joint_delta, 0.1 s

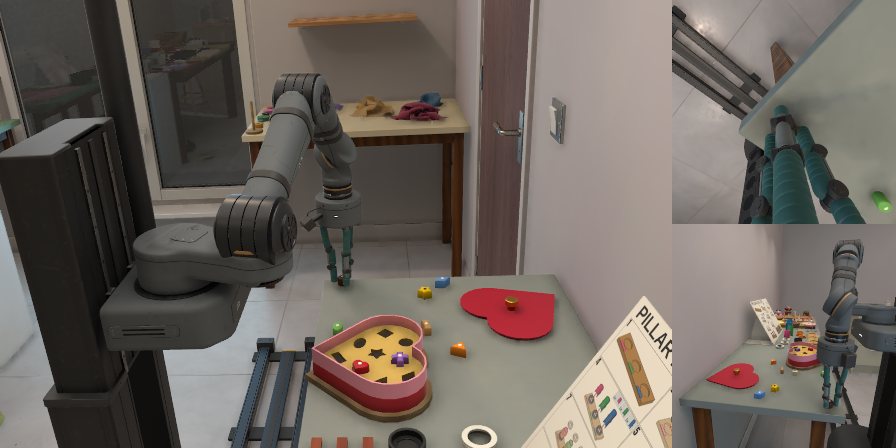R joints 19 -95 52 86 -13 49 -22, 308 366 25, 0 -1 -100, 100 -8 0, 24. Torso joints 743. Base. Camera 404 -950 696, -7 92 -38, 100 5 -6

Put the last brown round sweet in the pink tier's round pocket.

R527486455516491532478496 T498 B500500500
